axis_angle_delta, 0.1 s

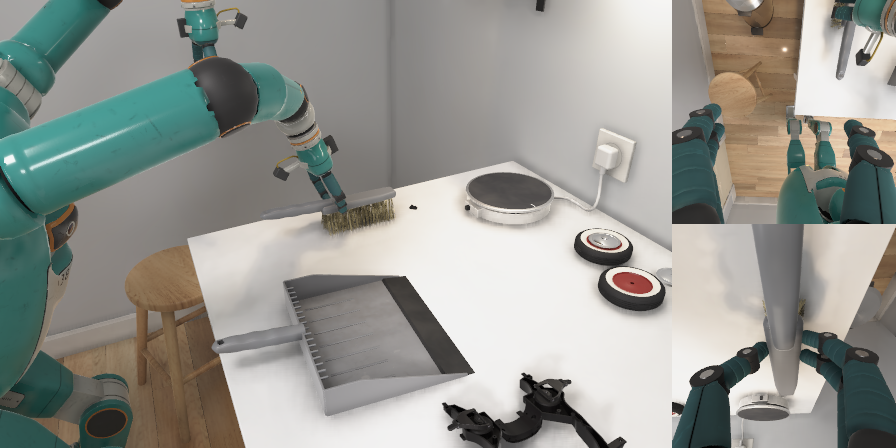R 635 48 60, 34 0 -94, -2 100 0, 31, tips 0 -24 145, 12 24 146, -12 24 146. L 453 193 280, 0 0 -100, 0 -100 0, 126, tips 0 75 145, 12 -74 147, -12 -74 147. Camera 320 -840 568, 28 81 -51, 93 -36 -6

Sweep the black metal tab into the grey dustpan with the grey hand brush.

right gripper: 1.5; thumb: 0.0 2.4 -1.0; index: 0.0 -1.9 -0.7; middle: 0.0 -1.9 -0.7
left position: 0.0 0.0 0.0
